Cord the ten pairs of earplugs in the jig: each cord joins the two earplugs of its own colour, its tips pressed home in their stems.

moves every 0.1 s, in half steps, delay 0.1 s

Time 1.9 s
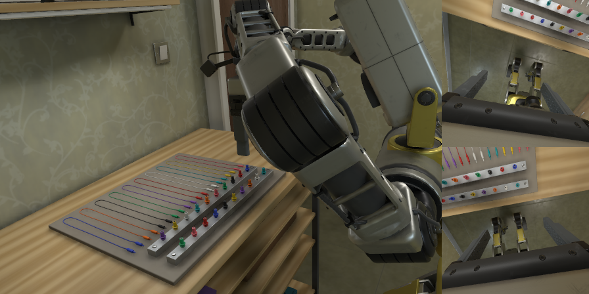C521 R535572478500600500552500585110e601530504 L510557399500600500552500585110e514526331

hold
R500496500 L500496500
R500488500e500488500 L500488500e500488500
R500476500e500474500 L500476500e500474500
R500466500e500464500 L500466500e500464500
R500456500e500460500 L500456500e501460501
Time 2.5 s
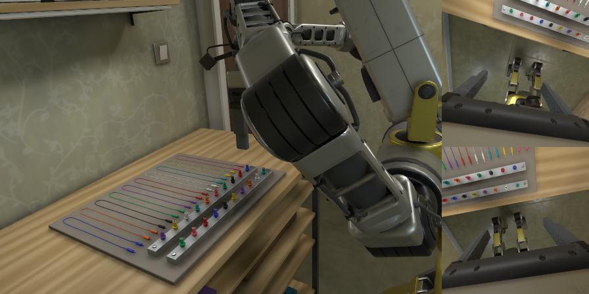C521 R535568478500600500552500585110e601527504 L510553399500600500552500585110e514523331

R500450500e499458499 L500450500e500458503
R500452500e499458499 L500452500e500458503
R500458500e500458500 L500458500e501458501
R500460500e500458500 L500460500e500458500
R500460500e500458500 L500460500e500458500
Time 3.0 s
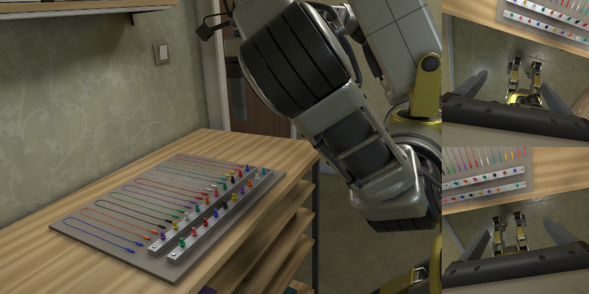C521 R534555478500600500552500585110e601516504 L510541399500600500552500585110e514512332

R500458500e500458500 L500460500e500460500
R500458500e500460500 L500458500e500460500
R500462500e500460500 L500462500e500460500
R500464500e500460500 L500462500e500460500
R500460500e500460500 L500460500e500460500
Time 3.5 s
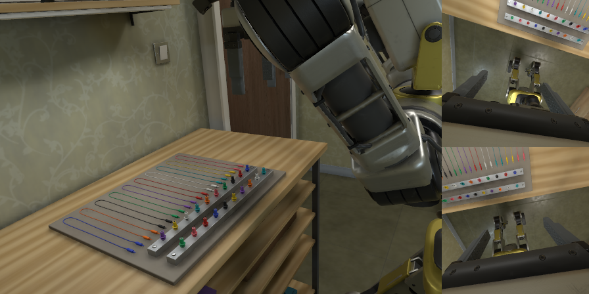C521 R534544478500600500552500585110e600504504 L510529400500600500552500585110e514500332

R500460500e500460500 L500460500e500460500
R500460500e500460500 L500460500e500460500
R500460500e500460500 L500460500e500460500
R500460500e500460500 L500460500e500460500
R500466500e500462503 L500466500e499462499
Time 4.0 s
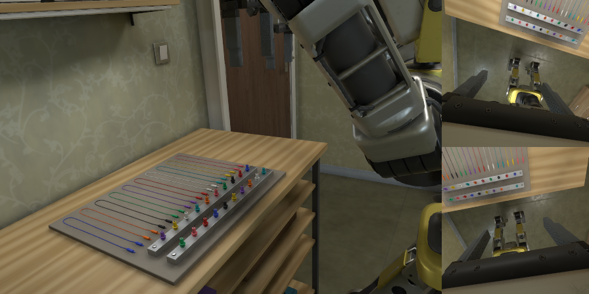C521 R534533478500600500552500585110e601493504 L510518400500600500552500585110e514489332

R500476500e502466504 L500478500e498466496
L500490500e498482496
R500498500
hold
hold
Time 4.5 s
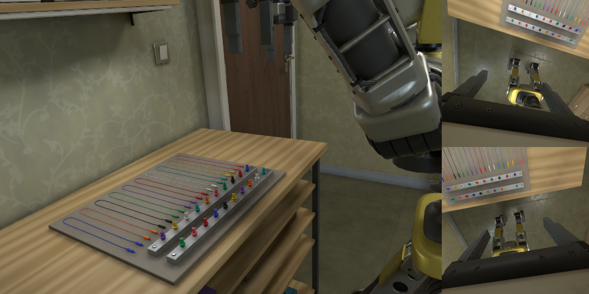C521 R535529478500600500552500585110e601487504 L510514399500600500552500585110e514482331

hold
hold
B500500504
B500500512
B500500523
R499500499 B500500535
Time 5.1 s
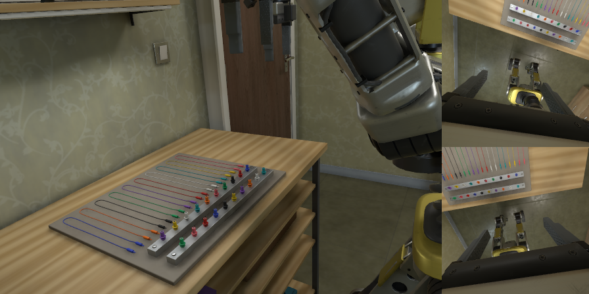C521 R533529477500600500550500587110e599487504 L511514397500600500550500587110e515482330

B500500545
L500500497 B500500553
B500500561
B500500568
R499500499 B500500572
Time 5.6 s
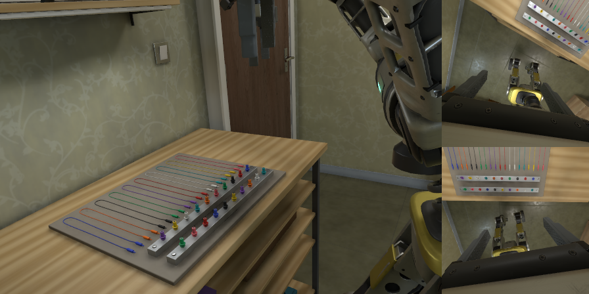C521 R518529462500600500532500595110e580487503 L512514380500600500532500595110e528483316

B500500575
B500500577
B500500577
B499500576
B499500572
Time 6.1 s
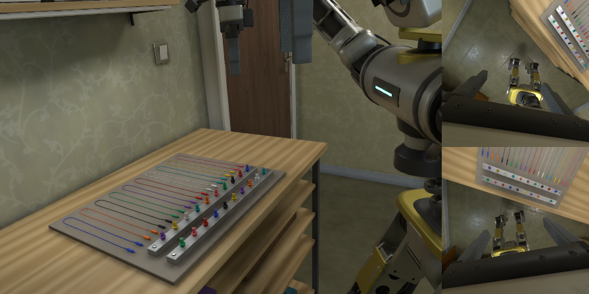C521 R503529437500600500503500600110e550487494 L521514357500600500503500600110e555483300

B500500567
B500500561
B500500553
B500500544
R501500501 B500500534
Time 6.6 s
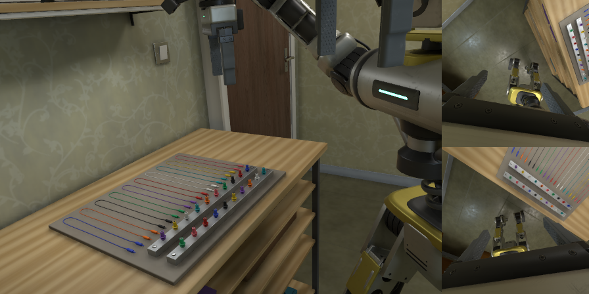C521 R496529414500600500480500598110e528487479 L533514340500600500479500598110e580483293

R500500503 B500500523
L499500501 B500500512
B504500504
B516500502
L497500500 B531500503
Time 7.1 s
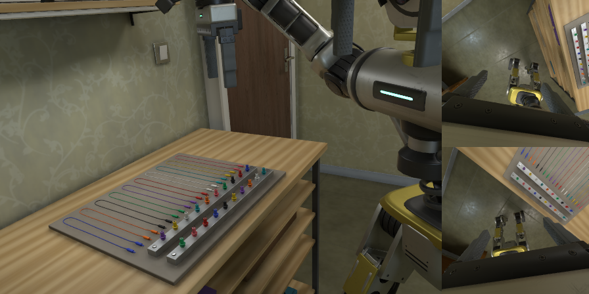C521 R495529408500600500474500596110e521487474 L536514337499600500473500596110e588483292

B544500505
B552500506
B553500506
B548501506
B537501505
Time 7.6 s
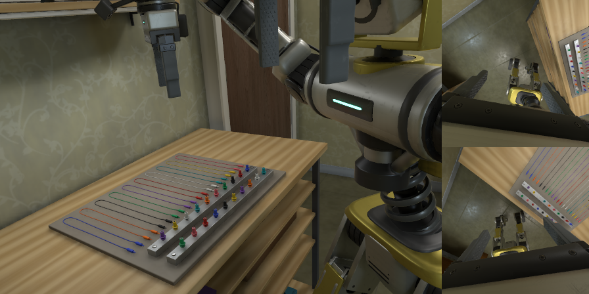C521 R469529399500600500472500596110e498487467 L512514329500600500472500596110e567482286

R504498501 B522500503
hold
hold
hold
L499500499
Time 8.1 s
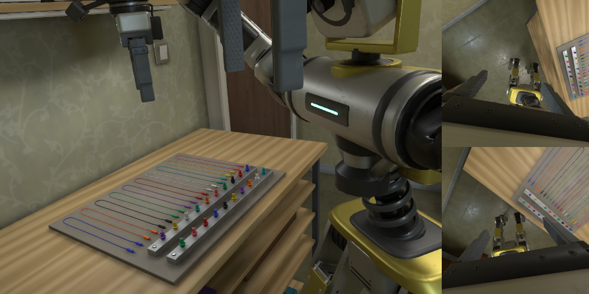C521 R463529396500600500471500596110e486487463 L505514326500600500471500596110e558482283

hold
hold
hold
hold
R500502497499502499500
R504504493496504496500
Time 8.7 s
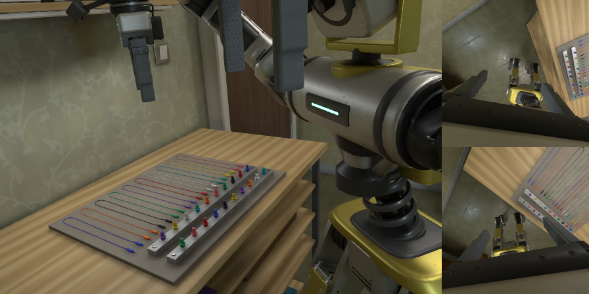C521 R462529396500600500471500596110e487487463 L505514326500600500471500596110e558482283

R509504487493506493500
R513506479490510491500
R516508474485514487500
R520508469484518482500
R524506465481522480500
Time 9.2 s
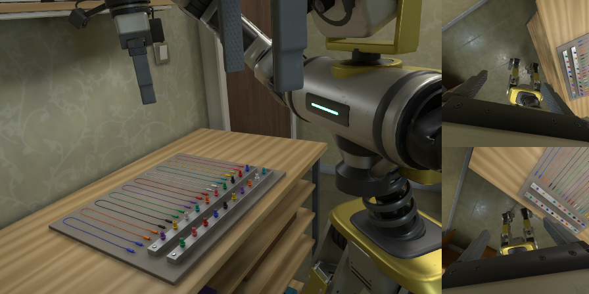C521 R465530392507599491479510597110e485488463 L505514326500600500471500596110e558482283

R528504460477526474500e482524511
R529500456477532469500e479530511
R532494453477534463500e481528510
R533486452477538457500e482530511
R533480449478542450500e482532511
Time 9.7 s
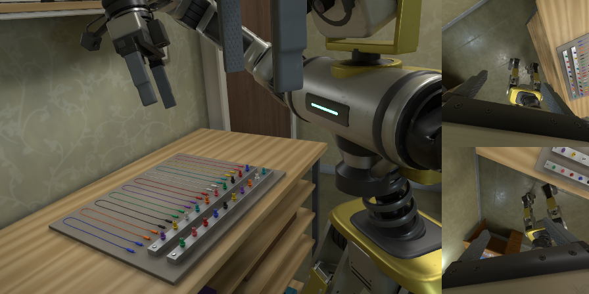C521 R473531380527590467511531594110e481494465 L505514326500600500471500596110e558482283

R530472449479544443500e481536512
R524460452481546434500e482536514
R518452457485546427500e484540515
R509444460486548420500e484544518
R497436465490548413500e485546519
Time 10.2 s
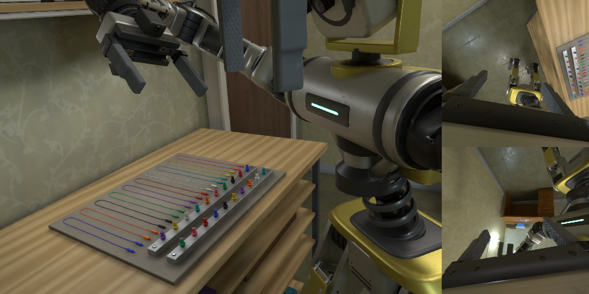C521 R480521367550558436566523572110e476504469 L505514326500600500471500596110e558483283

R483432471492544404500e488544519
R468432479496542397500e491546519
R451434488497538390500e494548522
R435440498497534384500e496550523
R418450507499530378500e498550523
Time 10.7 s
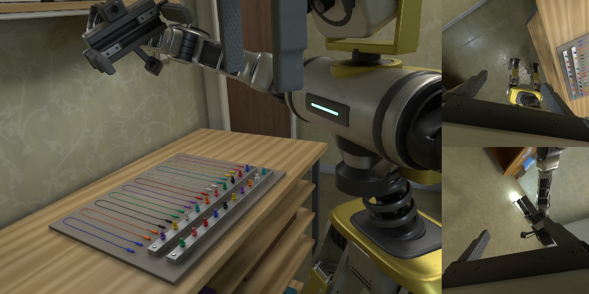C521 R474503360547505412578451539110e473516474 L505514326500600500471500596110e558483283

R406464515499526373500e503548524
R395480524496522370500e505548524
R388498531493516367500e508548526
R387518538490512365500e511546526
R388540544487512365500e514546526
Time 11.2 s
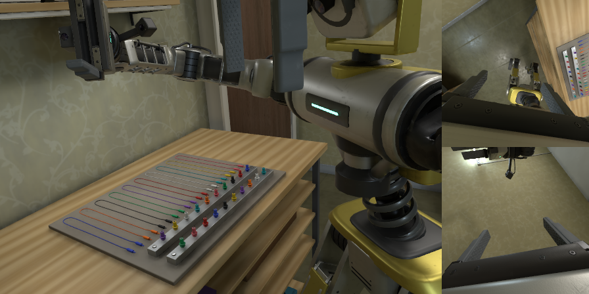C521 R447495365505468405486406531110e474529480 L505514326500600500471500596110e558483283

R394560549484512365500
R401580553479512365500
R412600558476514365500
R424622563474516364500e527532530
R439642571476522362500e530524530
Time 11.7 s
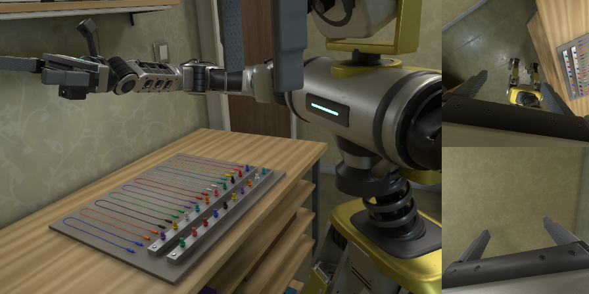C521 R419514379455481413412493547110e479540488 L505514326500600500471500596110e558483283

R460660580480530364500e533524529
R485668586488534373500e533522527
R506664592498536388500e534510528
R526652594509532403500e533502527
R543636595517526416500e528504520
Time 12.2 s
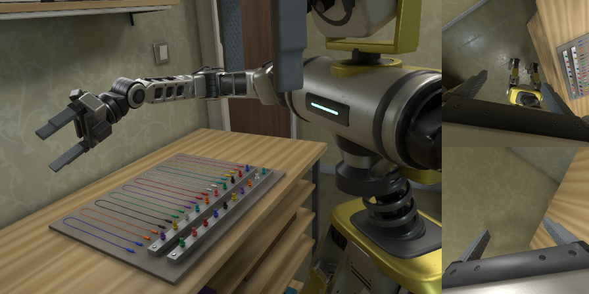C521 R410557401441538429481579558110e488546496 L505514326500600500471500596110e558482283

R556618593522520425500e526502518
R564600593525514434500e525496517
R570582590525508442500e523494516
R575566584524502449500e521492513
R576552580522500452500e519492512
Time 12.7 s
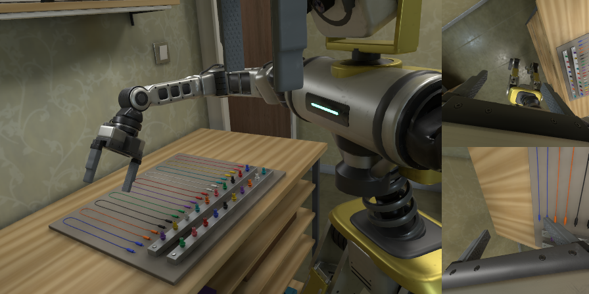C521 R426588427472582450543557570110e496545501 L505514326500600500471500596110e558482283

R576536574519498455500e516492509
R573524566516494458500e515494508
R568514559512494463500e513494506
R564508552510494466500
R558502544508494470500
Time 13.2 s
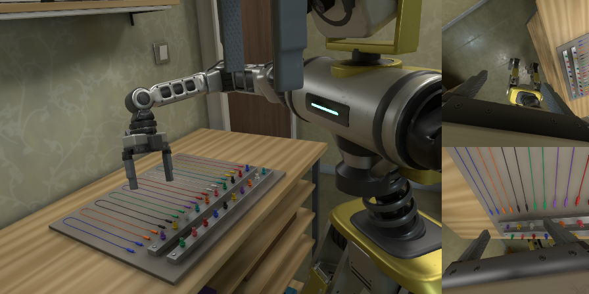C521 R447597446511593464559523578110e502543505 L505514326500600500471500596110e558482283

R549496539506494473500
R543494533504494477500
R535494526505494480500
R528494520502496483500
R522496514501498487500
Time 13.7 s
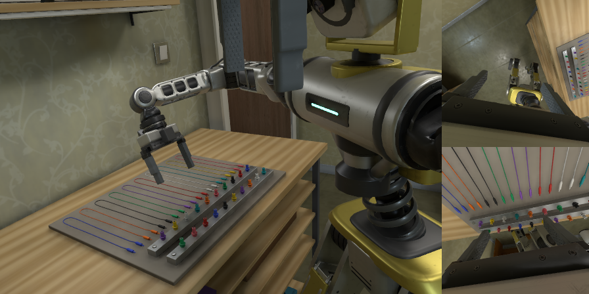C521 R461596456535589471558504581110e505541506 L505514326500600500471500596110e558483283

R515496511501498493500
R507498504
R501500501501500499500
hold
hold
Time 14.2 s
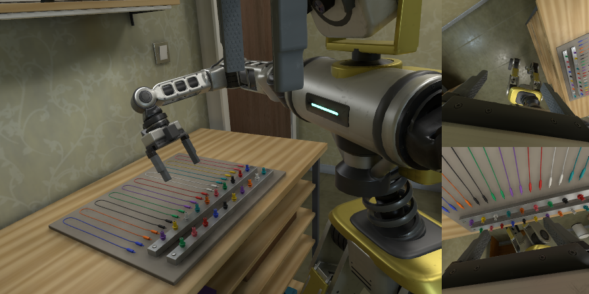C521 R464595459541587472557500582110e506541507 L505514326500600500471500596110e558483283

hold
R497510500497500497460
R494524503494500495460
R489544506492500490460
R485560508489498485460
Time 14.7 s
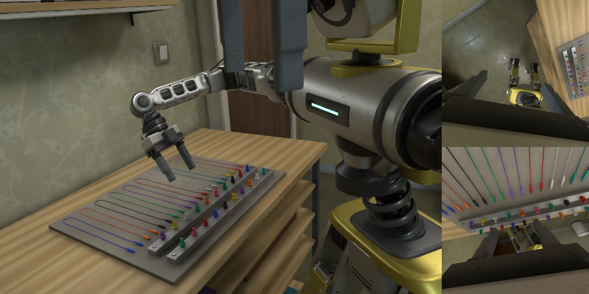C521 R463599459544585469557500582062e504542506 L505514326500600500471500596110e558483283

R483568509488498484460
R486566509489500485484
R489550506494500489500
R493532505495500493500
R496514502
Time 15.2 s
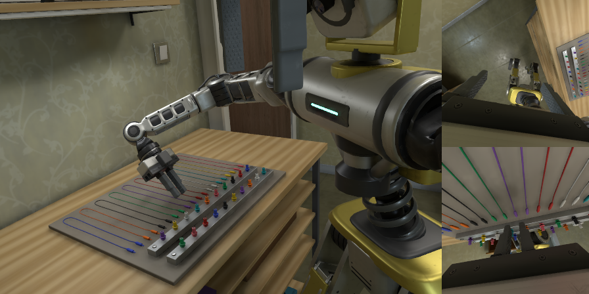C521 R459615461555575462556500583017e496552500 L505514326500600500471500596110e558483283

R499504501
hold
hold
R512510492500498500500
R525522487500496500500
R523526489
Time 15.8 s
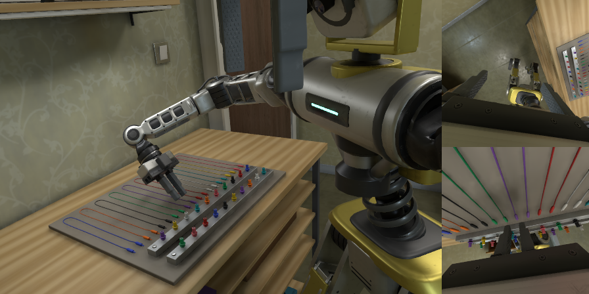C521 R460617461555574462556501583017e495553500 L505514326500600500471500596110e558483283

R515526492
R510524495
R504520498
hold
hold
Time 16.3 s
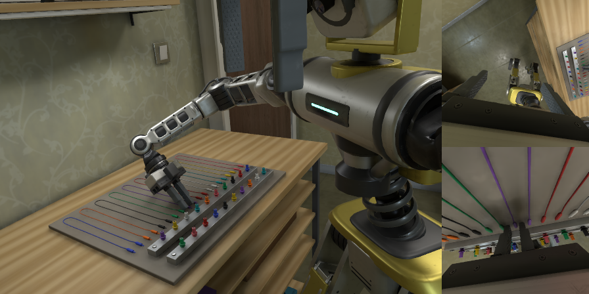C521 R464623459556574463555501583017e496554500 L505514326500600500471500596110e558482283

hold
R500504500
R500500500501500501483
hold
R499500499
hold
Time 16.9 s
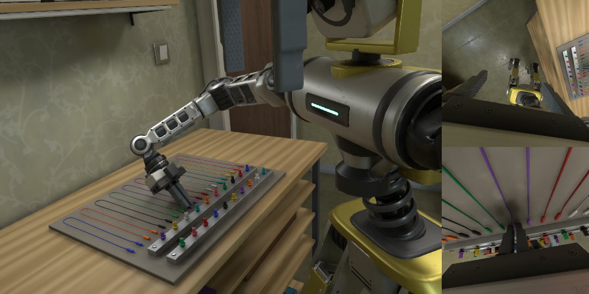C521 R464623459556574463555500583006e497554500 L505514326500600500471500596110e558483283

hold
hold
R500484500
R500464500497500500500
R500438500490492505500
R500420497481482512500
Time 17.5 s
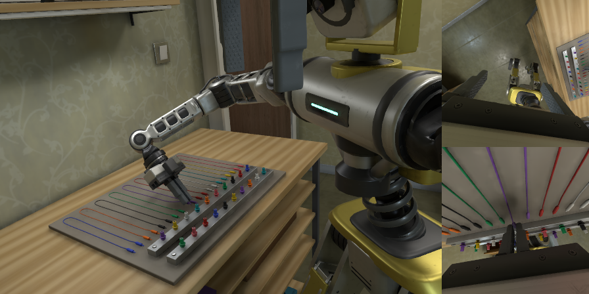C521 R464618459555574462555502584006e497553501 L505514326500600500471500596110e558483283

R498416487466468523500
R497428476451454534500
R492456464444448541500
R488484454443446545500
R487500448445444550500
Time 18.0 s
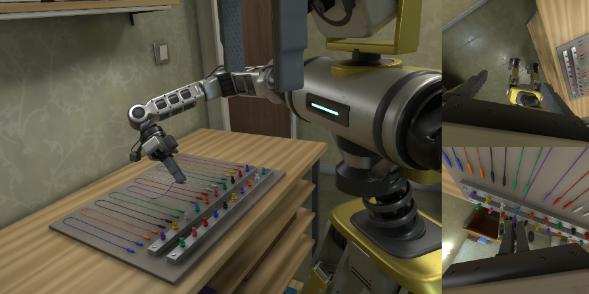C521 R463600453550573453513548587006e501546504 L505514326500600500471500596110e558482283

R487506448446446554500
R486508447449446556500
R483506447452446559500
R483506447454448563500
R482506446455448565500
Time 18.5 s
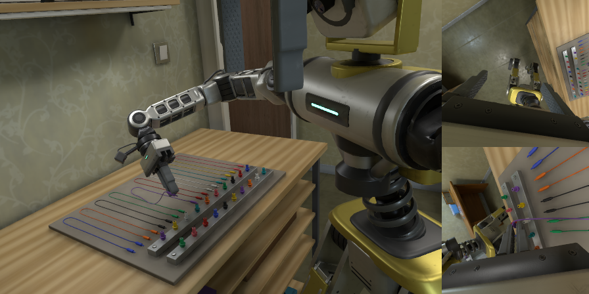C521 R459602438540570441442569544006e500549503 L505514326500600500471500596110e558482283

R481506443458448567500
R480506444463450569500
R482506446467452570500
R482508451472456567500
R488522465479468551500
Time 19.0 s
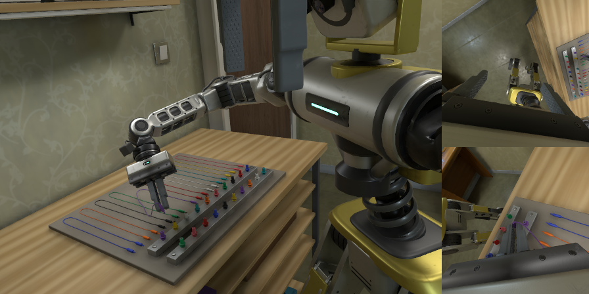C521 R454604423526568431404522486006e498554501 L505514326500600500471500596110e558483283

R492534479488480532500e497512494
R495534490494490516500
R499524499
R501514501
hold
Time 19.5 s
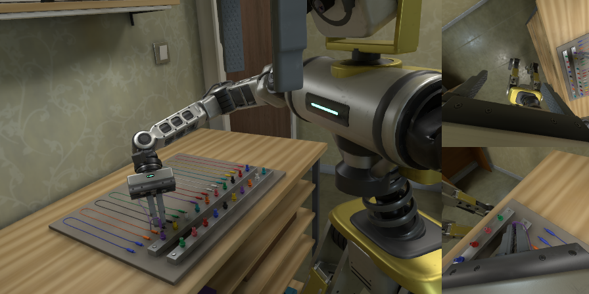C521 R452611419521567428404500472006e497558500 L505514326500600500471500596110e558482283

hold
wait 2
R500504500
R500508503
R500512503
R500512500
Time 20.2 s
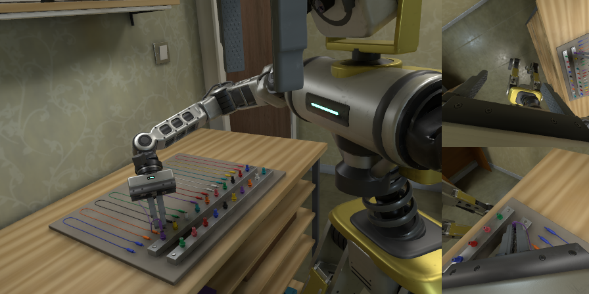C521 R452612419521567429404500472006e498558499 L505514326500600500471500596110e558482283

R500510500
hold
hold
R500510500
R500516500
R500518500
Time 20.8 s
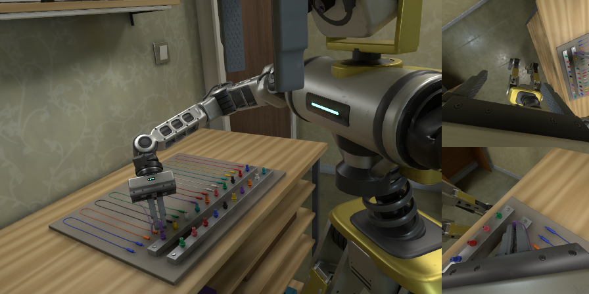C521 R452613419521566428404500472006e497559499 L505514326500600500471500596110e558482283

R500520500
hold
hold
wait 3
R500506500
R500502500503500500511
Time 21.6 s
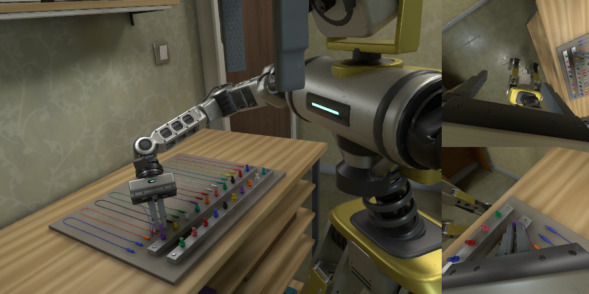C521 R452614419521566428404500472006e497560499 L505514326500600500471500596110e558482283

hold
hold
hold
R499496501
R496486510
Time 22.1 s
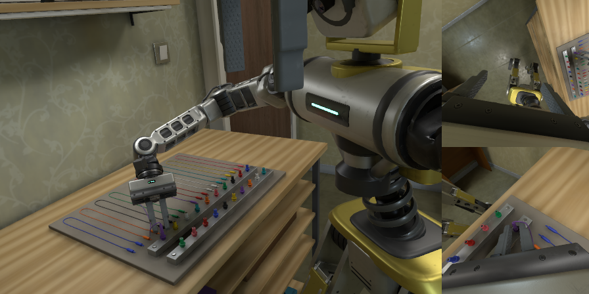C521 R452615419521567429404500472017e497560499 L505514326500600500471500596110e558482283

R495474520
R494462527503504494500
R497456533506510484500
R505468539514524464500
R514484545521536446500
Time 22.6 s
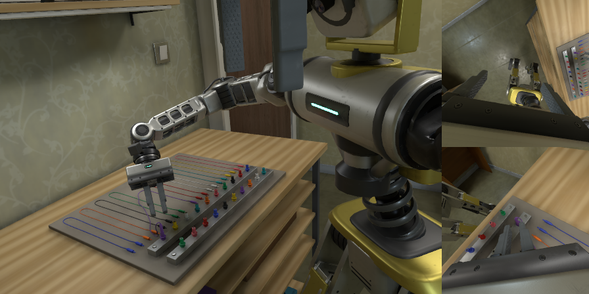C521 R451606426523567430403510478017e499555501 L505514326500600500471500596110e558482283

R518494551529546435500
R520496558535552429500
R522496560540552429500
R519494560542554430500
R517494559545556433500
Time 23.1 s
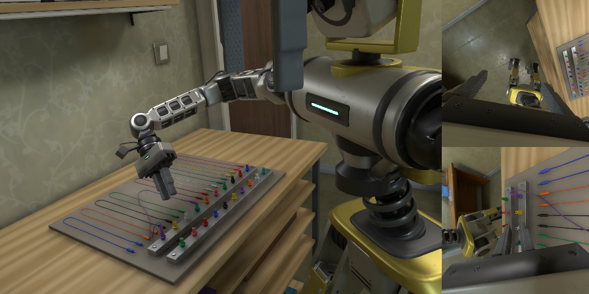C521 R456604441536570438430564532017e501550503 L505514326500600500471500596110e558482283

R517494559548554435500
R517494556552554439500
R516498554555556442500
R514512556555558445500
R513530555557558449500
